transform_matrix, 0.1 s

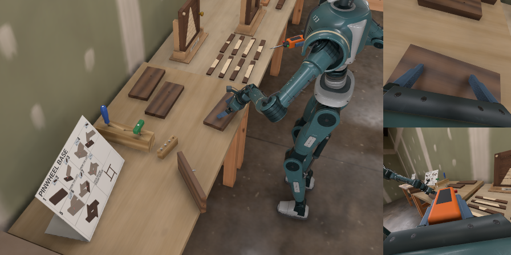R 221 -232 997, 70 71 1, 71 -70 0, 42. L 458 230 837, 66 -4 -75, -5 -100 0, 110. Base. Camera 30 1702 2240, 27 -65 -71, -93 -36 -2
right matrix: -0.007 0.711 0.703 0.221 0.000 -0.703 0.711 -0.232 1.000 0.005 0.006 0.997; gripper: 0.042
left matrix: 0.748 -0.054 0.662 0.458 -0.039 -0.999 -0.038 0.230 0.663 0.002 -0.749 0.837; gripper: 0.110
base: 0.000 0.000 0.000

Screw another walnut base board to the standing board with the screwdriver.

right matrix: -0.008 0.711 0.704 0.221 0.000 -0.704 0.711 -0.231 1.000 0.005 0.006 0.998; gripper: 0.032
left matrix: 0.776 0.050 0.629 0.418 0.042 -0.999 0.028 0.262 0.630 0.005 -0.777 0.823
base: 0.000 0.000 -0.001
